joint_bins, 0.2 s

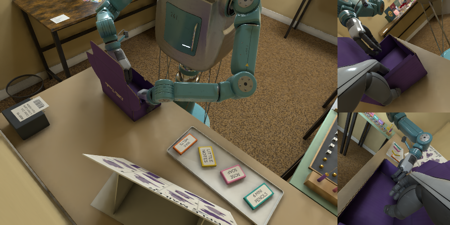R joints 48 30 -52 107 64 -72 -19, 433 -52 89, 0 1 -100, 25 97 1, 26, tips 15 27 124, 21 67 126, 4 67 125. L joints 50 33 -56 90 81 -68 -52, 457 105 32, 0 -1 -100, 2 100 -1, 5, tips 15 -38 121, 21 -57 123, 5 -59 122. Torso joints 313. Base. Camera 924 573 790, -52 -39 -76, -66 74 8

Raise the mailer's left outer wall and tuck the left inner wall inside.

128 128 128 129 128 128 128 70 128 128 128 128 128 128 128 128 128 130 130 129 132 128 127 131 0 128 128 128 128 128 128 128 128 128 128 128 128 128
